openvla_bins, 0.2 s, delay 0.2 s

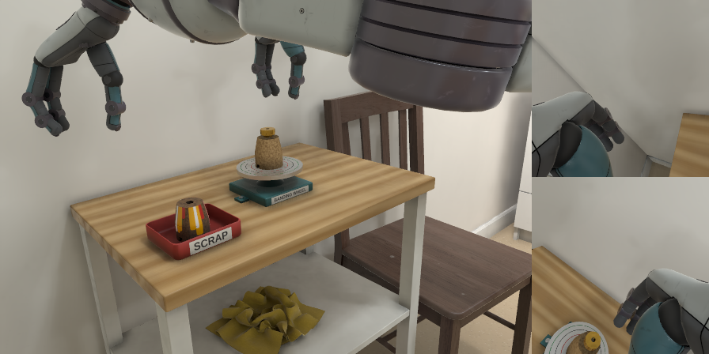R 29 -177 876, 4 94 33, -70 -21 68, 42, tips 19 26 153, 31 88 155, 5 89 155. L -282 -89 688, 5 94 33, 100 -2 -9, 66, tips 22 -15 153, 30 -101 154, 6 -101 155. Camera 347, -5 -94 -34

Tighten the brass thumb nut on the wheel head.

140 120 126 127 107 121 132 128 128 128 128 128 128 128 128 128 128 128 128 128 128 128 140 128 128 128 128 128 128 128 128 128
